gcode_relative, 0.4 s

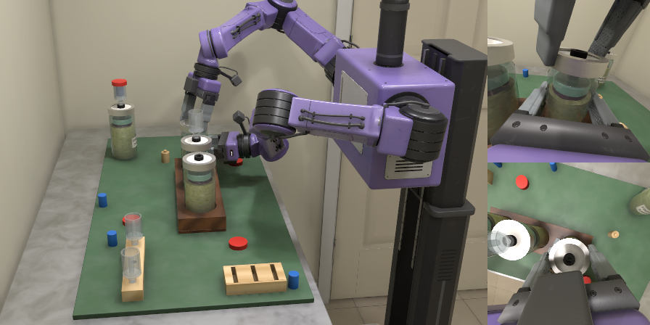R 495 -186 179, 28 13 -95, 43 -90 0, 74. L 496 -188 105, 97 -22 -10, -22 -98 0, 73. Base. Camera 584 1337 735, -13 -91 -40, -99 14 1

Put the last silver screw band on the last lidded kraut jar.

T1 G91 G1 X-0.4 Y-2.3 Z-0.5 A0.2 B0.0 C-42.5 S63.9
T2 G91 G1 X0.0 Y0.0 Z0.0 A0.0 B0.0 C0.0 S63.3
